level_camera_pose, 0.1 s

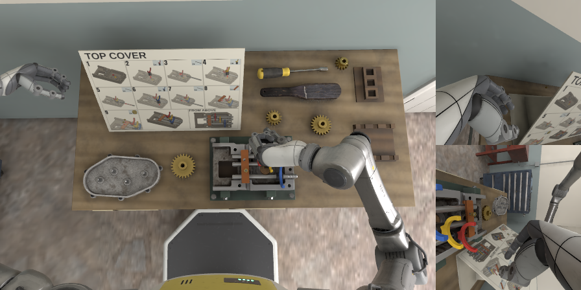R 106 860 186, -27 62 74, -94 1 -34, 6, tips 16 35 134, 17 67 136, 7 47 80, -11 44 71. L -445 891 323, 82 50 -27, 1 -49 -87, 29, tips 15 -28 135, 25 -73 135, 6 -73 135, -11 -74 131. Base. Camera 1051, -1 98 18, 100 1 0
R527715296473562574406501466006t500500500i500500500m500500500r500500500 L389723331582550473501451413029t500500500i500500500m500500500r500500500 B500500500

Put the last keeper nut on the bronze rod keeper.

R527715296473562573406501466006 L396723331582550473501451413030
